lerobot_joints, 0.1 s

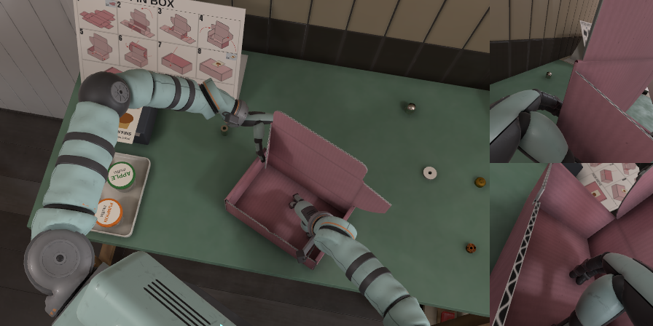R joints 58 34 -80 87 63 -39 25, 457 -12 13, 1 1 -100, 51 86 1, 75, tips 12 -5 104, 17 83 105, 3 82 104. L joints 88 48 -124 74 29 42 113, 533 112 149, -37 -76 -53, -93 36 12, 80, tips 13 6 103, 18 -87 105, 3 -87 105. Torso joints 297. Base. Camera 69 -109 1347, 30 21 -93, 57 -82 0
{"right_j1.pos": 58.1, "right_j2.pos": 34.1, "right_j3.pos": -80.4, "right_j4.pos": 86.6, "right_j5.pos": 62.5, "right_j6.pos": -38.5, "right_j7.pos": 24.7, "right_grip.pos": 93, "right_thumb_x.pos": 12.0, "right_thumb_y.pos": -5.2, "right_thumb_z.pos": 104.3, "right_index_x.pos": 17.5, "right_index_y.pos": 82.5, "right_index_z.pos": 105.3, "right_middle_x.pos": 3.2, "right_middle_y.pos": 81.9, "right_middle_z.pos": 104.2, "left_j1.pos": 88.2, "left_j2.pos": 48.0, "left_j3.pos": -124.3, "left_j4.pos": 74.1, "left_j5.pos": 28.6, "left_j6.pos": 41.5, "left_j7.pos": 112.7, "left_grip.pos": 100, "left_thumb_x.pos": 13.4, "left_thumb_y.pos": 5.9, "left_thumb_z.pos": 102.9, "left_index_x.pos": 17.6, "left_index_y.pos": -87.1, "left_index_z.pos": 104.6, "left_middle_x.pos": 3.0, "left_middle_y.pos": -87.1, "left_middle_z.pos": 104.8, "t1.pos": 297.5, "forward.pos": 0.0, "left.pos": 0.0, "turn_left.pos": 0.0}

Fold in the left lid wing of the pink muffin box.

{"right_j1.pos": 57.1, "right_j2.pos": 33.6, "right_j3.pos": -80.9, "right_j4.pos": 85.0, "right_j5.pos": 62.1, "right_j6.pos": -36.5, "right_j7.pos": 23.0, "right_grip.pos": 93, "right_thumb_x.pos": 13.0, "right_thumb_y.pos": -4.1, "right_thumb_z.pos": 104.6, "right_index_x.pos": 17.6, "right_index_y.pos": 81.8, "right_index_z.pos": 106.0, "right_middle_x.pos": 3.2, "right_middle_y.pos": 83.7, "right_middle_z.pos": 105.4, "left_j1.pos": 88.2, "left_j2.pos": 47.7, "left_j3.pos": -124.4, "left_j4.pos": 73.7, "left_j5.pos": 28.6, "left_j6.pos": 41.6, "left_j7.pos": 112.9, "left_grip.pos": 98, "left_thumb_x.pos": 13.0, "left_thumb_y.pos": 4.5, "left_thumb_z.pos": 102.9, "left_index_x.pos": 17.6, "left_index_y.pos": -87.3, "left_index_z.pos": 104.5, "left_middle_x.pos": 3.1, "left_middle_y.pos": -88.0, "left_middle_z.pos": 104.5, "t1.pos": 296.7, "forward.pos": 0.0, "left.pos": 0.1, "turn_left.pos": 0.0}
